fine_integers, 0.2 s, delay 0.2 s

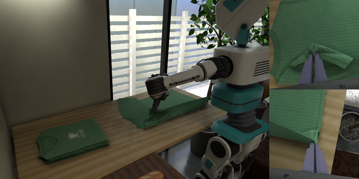R 336 -186 75, 26 4 -96, 15 -99 0, 2. L 398 329 68, 35 5 -94, 14 -99 0, 5. Base. Camera -527 1028 658, 81 -47 -36, -51 -86 0
33582,-18587,7496,-30862,-2299,-4199,233,39774,32929,6830,-30623,-2125,-5606,512,0,0,0

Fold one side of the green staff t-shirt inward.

33347,-19010,8074,-31218,-2204,-1992,408,42088,33369,7557,-31029,-2120,-3051,191,-12,1,2
